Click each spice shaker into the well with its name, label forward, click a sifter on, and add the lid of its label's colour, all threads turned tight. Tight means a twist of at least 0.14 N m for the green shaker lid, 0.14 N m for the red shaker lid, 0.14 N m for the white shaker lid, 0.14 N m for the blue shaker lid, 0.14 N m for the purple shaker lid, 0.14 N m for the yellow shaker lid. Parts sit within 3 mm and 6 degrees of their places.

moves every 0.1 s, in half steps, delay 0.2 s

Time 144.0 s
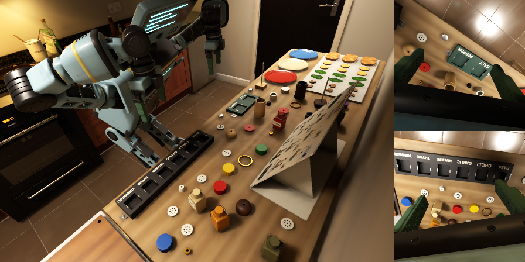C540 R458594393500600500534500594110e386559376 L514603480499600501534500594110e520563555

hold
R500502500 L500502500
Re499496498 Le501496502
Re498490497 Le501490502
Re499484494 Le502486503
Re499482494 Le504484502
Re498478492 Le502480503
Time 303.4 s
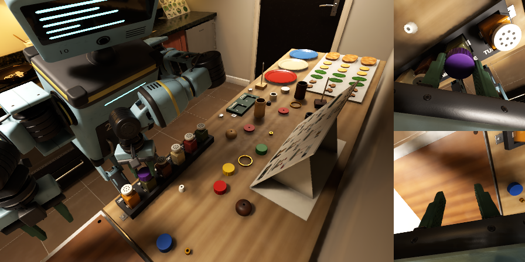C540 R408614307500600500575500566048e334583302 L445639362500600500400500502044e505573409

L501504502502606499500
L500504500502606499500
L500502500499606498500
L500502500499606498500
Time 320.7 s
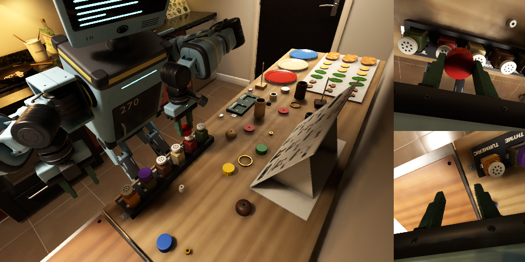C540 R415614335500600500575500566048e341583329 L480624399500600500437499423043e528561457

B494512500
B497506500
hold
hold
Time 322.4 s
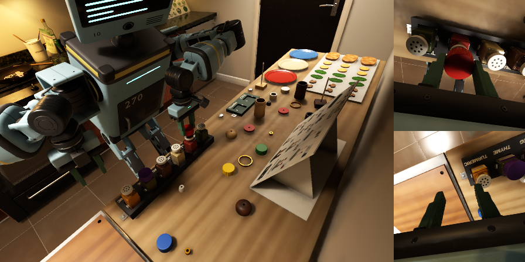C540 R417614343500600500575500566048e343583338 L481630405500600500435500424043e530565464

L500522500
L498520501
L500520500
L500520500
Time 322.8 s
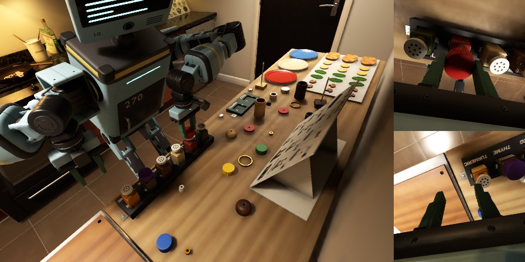C540 R417614343500600500575500566048e343583338 L481634405500600500435500424044e530566464

L500518500
L500516500500508500500
L500508500499546498500
L502502499501586497500
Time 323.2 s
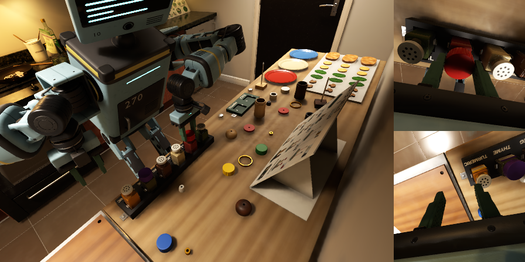C540 R417614343500600500575500566048e343583338 L481638405500600500435500424044e530569463

L502502499502606499500e502510499
L502502499500608500500
L501502502500610500500
L501502502501610497500e499504498
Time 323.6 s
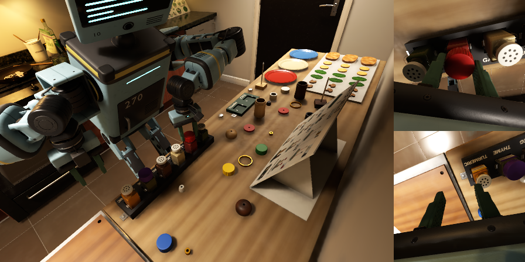C540 R416614343500600500575500566048e343583338 L481639405500600500405500468044e530571463

L500502500501610497500
L502502499502610499500
L502502499500610500500
L502500499499608498500
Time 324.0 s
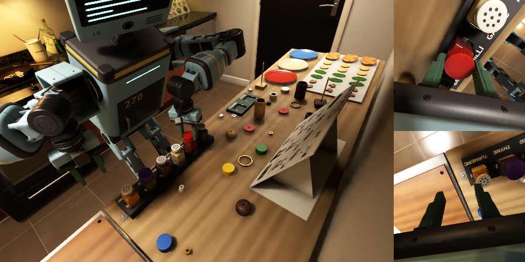C540 R416614343500600500575500566048e343582338 L481639405500600500412500547044e531572463

L502500499499608498500
L502500499499608498500e499500498
L502500499499608498500
L500500500499610498500
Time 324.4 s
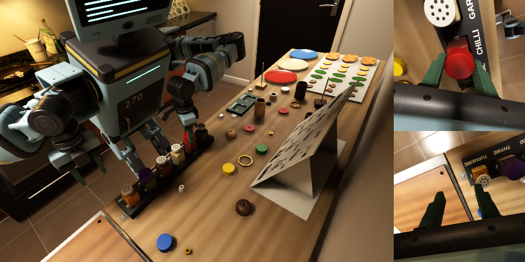C540 R416614343500600500575500566048e343583338 L481639405500600501476499597044e531575463

L502500499500610500500
L502500499502610499500
L500500500501610497500
L500500500499608498500e500500500
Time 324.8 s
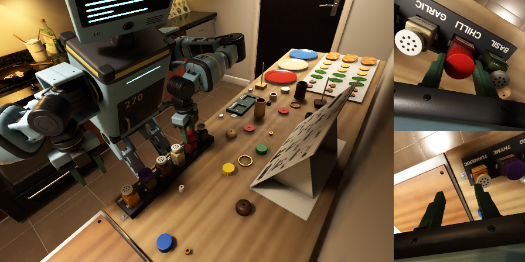C540 R417614343500600500575500566048e343583338 L481639405500600500554500584044e532577463

L500500500500608500500
L500500500502610499500
L500500500501608497500
L500498500501602497500
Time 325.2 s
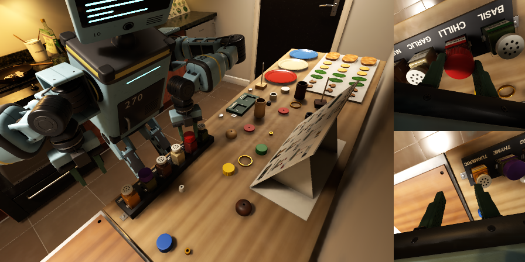C540 R416614343500600501575500566048e343583338 L481639405500600500599500517044e532578463

L501498502502564499500
L503500501500522500500
hold
L502500499
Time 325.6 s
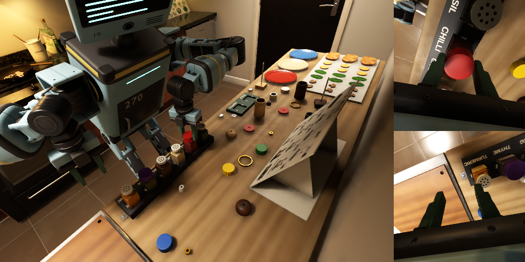C540 R416614343500600500575500566048e343583338 L481639405500600500587500451044e532579463

L500500500499500498510
L500500500499500498509
hold
hold
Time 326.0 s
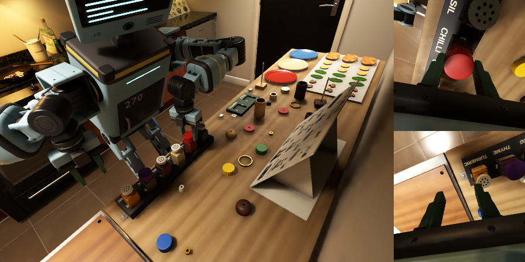C540 R417614343500600500575500566048e343583338 L481639405500600500587500450052e532579464

L500500500500492500500
L500500500500456500500e500492500
L500500500501418502500
L499500498501400502500
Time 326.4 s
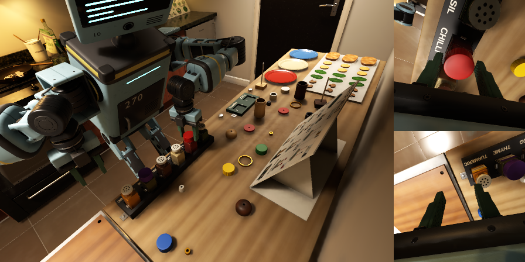C540 R417614343500600500575500566048e343583338 L481639405500600500588500452053e532579464

L499500498500394500500
L500500500500396500500e497488499
L501500502498396501500
L500500500498396501500
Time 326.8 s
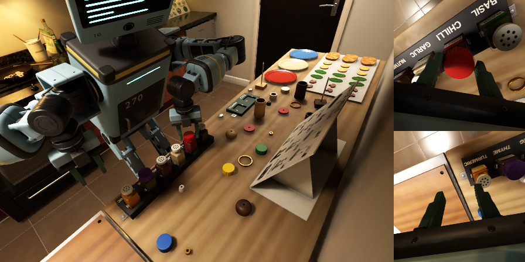C540 R417614343500600500575500566048e343583338 L481639405500600500598499520053e532578463

L500502500501396502500
L500500500501396502500
L500500500500396500500e501492502
L500500500500396500500
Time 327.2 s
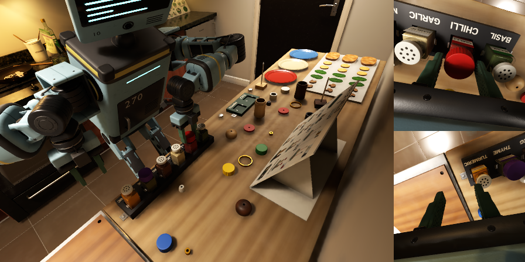C540 R417615343500600501575500566048e343583338 L481639405500600500555500583053e531577463

L500500500498396501500
L500500500498396501500e497488499
L500500500500396500500
L500498500500396500500
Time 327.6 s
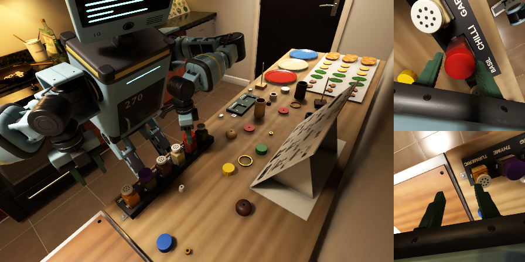C540 R416614343500600500575500566048e343583338 L481639405500600500480500598053e531575463

L500500500500396500500
L500500500498394501500
L500500500498396501500e498488501
L500500500500396500500
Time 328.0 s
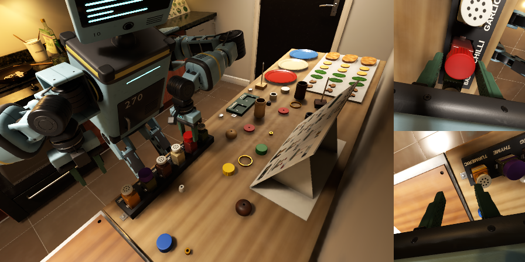C540 R416614343500600500575500566048e343583338 L481639405500600500416500555053e531573463

L500500500500396500500
L500500500500396500500
L500500500498396501500e499486503
L500500500498394501500
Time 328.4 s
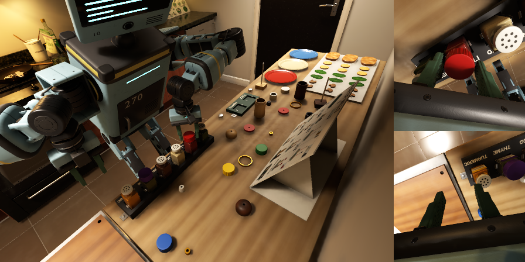C540 R417614343500600501575500566048e343583338 L481639405501600500402501479053e530571463

L501500502501396502500
L500500500501396502500
L500500500500394500500
L500500500500394500500e493482497
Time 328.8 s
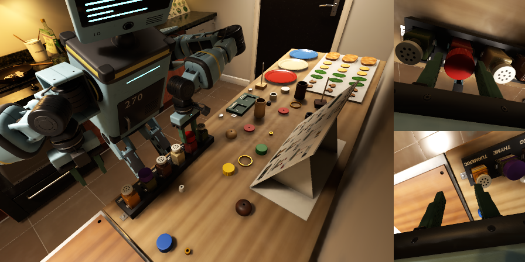C540 R416614343500600500575500566048e343583338 L481639405500600500446500416053e530569463

L500500500500402500500
L500500500500440500500
L500500500500480500500
hold
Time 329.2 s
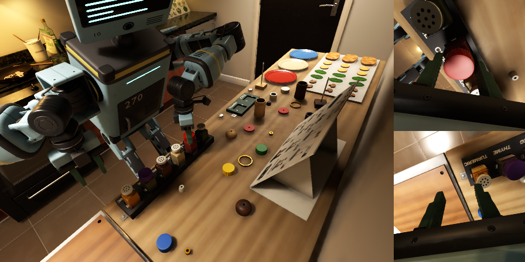C540 R416614343500600500575500566048e343583338 L481639405500600500520500402053e529566463

L500500500500500500487
hold
hold
hold
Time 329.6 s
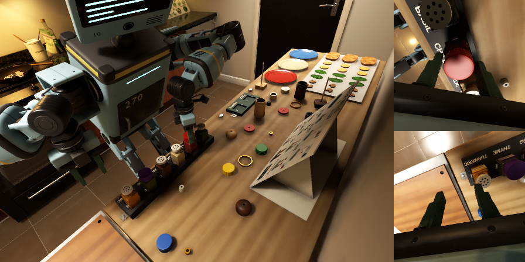C540 R417614343500600500575500566048e343583338 L481639405500600500529500404053e529566463

L500500500500508500500
L500500500500546500500
L500500500500586500500
L500500500500604500500
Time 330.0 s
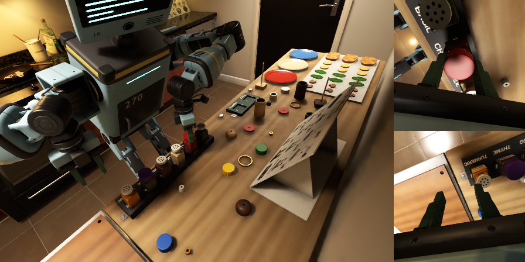C540 R417614343500600500575500566048e343583338 L481639405500600500527500404044e529566463

L500500500500606500500
L500500500502606499500e503508501
L500500500501606497500
L501500502501608497500
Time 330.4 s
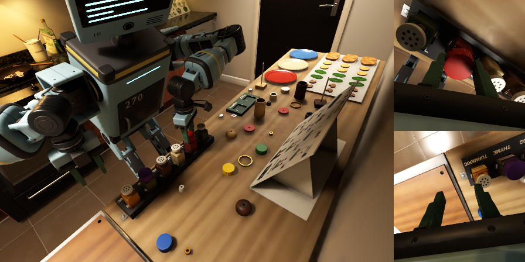C540 R417614343500600501575500566048e343583338 L481639405500600500457500410044e530569463

L501498502502608499500
L501498502502608499500e503508501
L503500501502608499500
L503500501501608497500e499504498
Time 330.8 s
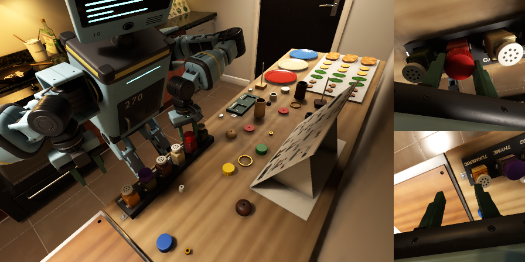C540 R416614343500600501575500566048e343583338 L481639405500600500405500469044e531572463

L502498499499608498500
L502498499499608498500
L502500499501606497500
L502500499499608498500
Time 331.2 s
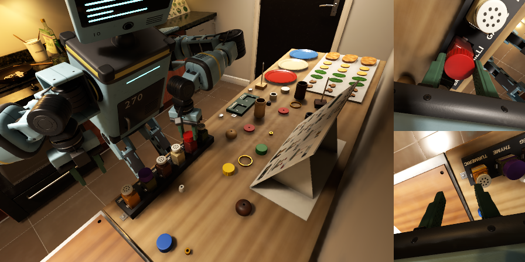C540 R416614343500600500575500566048e343583338 L481639405500600500412500548044e531573463

L502500499499608498500e500500500
L502498499499606498500
L502498499499608498500
L502498499499608498500
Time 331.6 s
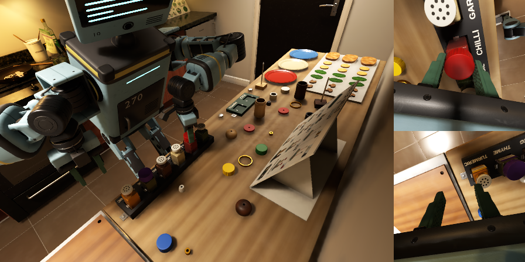C540 R416614343500600501575500566048e343583338 L481639405500600501474499597044e531575463

L501500497499606498500
L499500498499608498500
L500498500499608498500e500500500
L500498500499606498500
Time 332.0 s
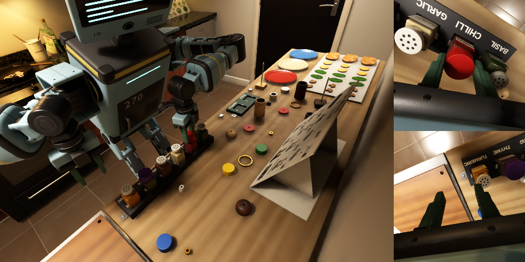C540 R417614343500600500575500566048e343583338 L481639405500600500552500586044e532577463

L500498500502608499500
L500500500502608499500
L500500500500600500500
L500500500499566498500e500496500
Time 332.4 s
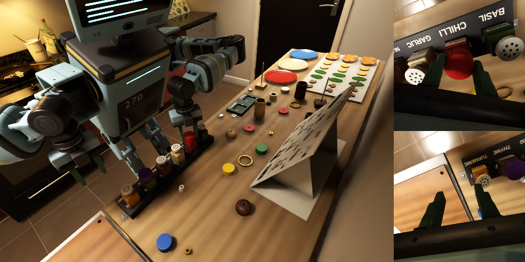C540 R416614343500600500575500566048e343583338 L481639405500600500598500521044e532578463

hold
hold
L501500502502504499500
hold
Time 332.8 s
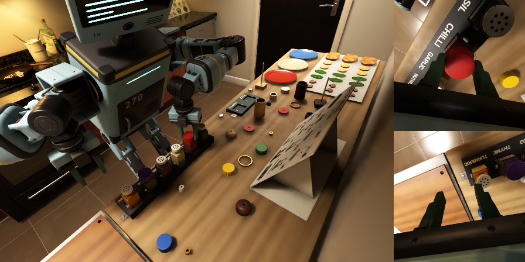C540 R416614343500600501575500566048e343583338 L481639405500600500597500475044e532578463

hold
L503498501
L503496501500504500510
L503496501500504500505
L501498502500502500500
hold
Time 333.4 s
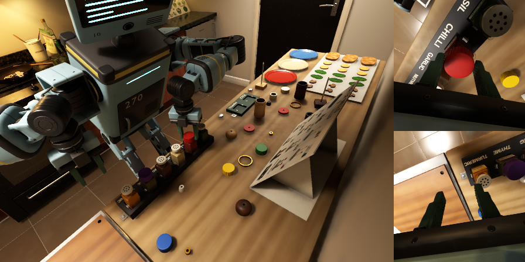C540 R416614343500600501575500566048e343583338 L481639405500600500597500474054e532578463

L497500499500496500500
L499500498500472500500
L500500500500452500500
L500506500500464500500
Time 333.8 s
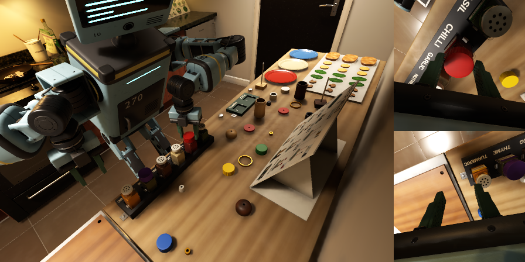C540 R417614343500600500575500566048e343583338 L481639405500600500597500478049e532578463

L500510500
L500512500
L500510500
L500510500
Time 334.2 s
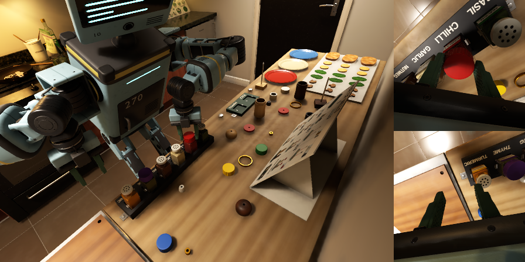C540 R417614343500600501575500566048e343583338 L481640405500600500600500498049e532578463

L500512500
L500512500
L501518502
L501522502
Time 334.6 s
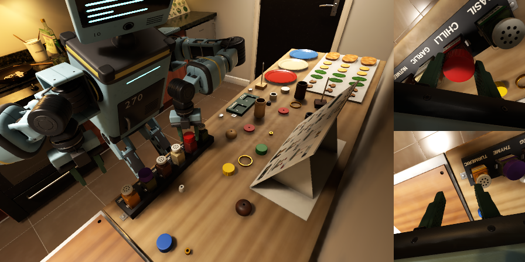C540 R416614343500600500575500566048e343583338 L481642405500600500600500498049e532579463

L501526502
L500530500
L500536500
L500540500
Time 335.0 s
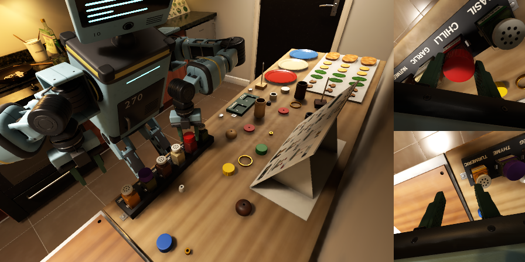C540 R416614343500600500575500566048e343583338 L481642405500600499600500498049e532580463

L502502499
R502502496
hold
hold
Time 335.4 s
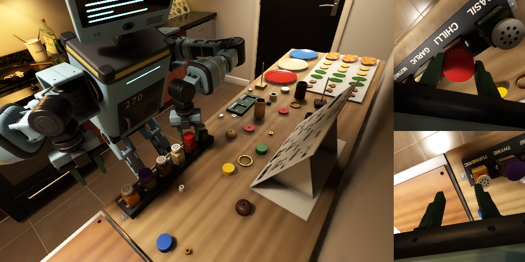C540 R416615343500600501575500566048e343583338 L481642405500600500600500498049e532580463

hold
L498502501
L498498501500500500509
L498492501
L498488501
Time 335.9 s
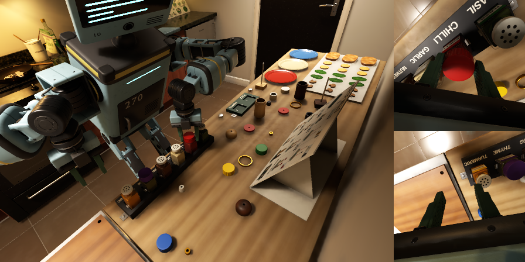C540 R417615343500600500575500566048e343583338 L481642405500600500600500498049e532580463

L500490500
hold
hold
hold
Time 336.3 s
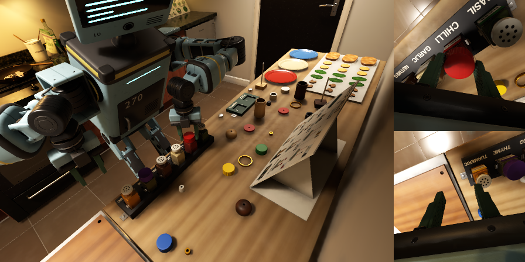C540 R417615343500600500575500566048e343583338 L481640405500600500600500498049e532579463

hold
hold
L500478500
L505458501500496500500
L531452500500480500500
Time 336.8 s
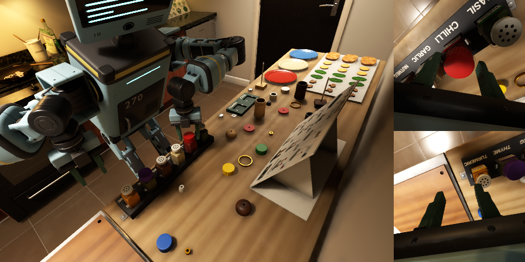C540 R417615343500600500575500566048e343583338 L481640405500600500600500498058e532579463

L562460497500460500503
L593482495500438500500
L613508494500426500500
L622524493501420502500e523508545
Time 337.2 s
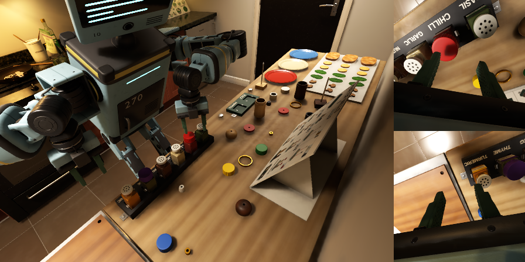C540 R416615343500600500575500566048e343583338 L490630405500600500598500519061e534574467

L622528493500420500500
L622530493500420500500
L619532495500420500503
L619532495499422498500
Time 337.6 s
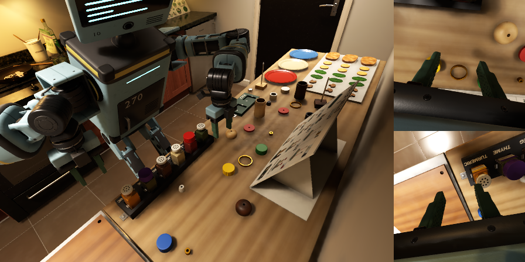C540 R417615343500600500575500566048e343583338 L517635403500600501570500572061e538576476

L613534494499426498500
L600540495499436498500
L579544494499448498500
L549542496499466498500
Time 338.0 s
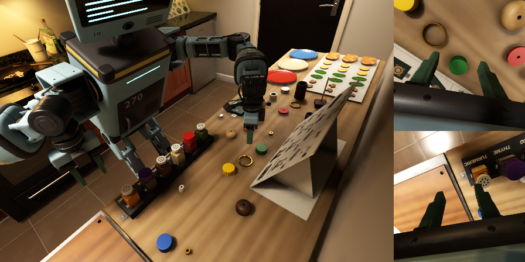C540 R417615343500600500575500566048e343583338 L542643402500600501518499598064e540581479

L524536497500484500500
L508520498
L502508499499500498500
hold
